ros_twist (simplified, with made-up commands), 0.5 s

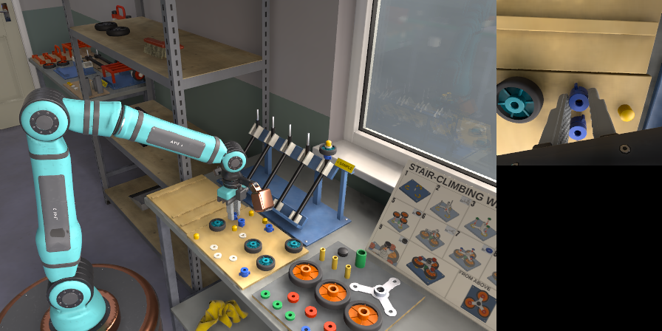R 346 486 29, 0 0 -100, -9 100 0, 22. Base. Camera 1237 -387 924, -60 63 -49, 74 68 -2

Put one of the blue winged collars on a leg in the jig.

twist: {linear: {x: -0.051, y: 0.108, z: 0.155}, angular: {x: 0.00, y: 0.00, z: -0.10}}
gripper: {position: 0.011}
cmd_vel: {linear: {x: 0.000, y: 0.000}, angular: {z: 0.000}}
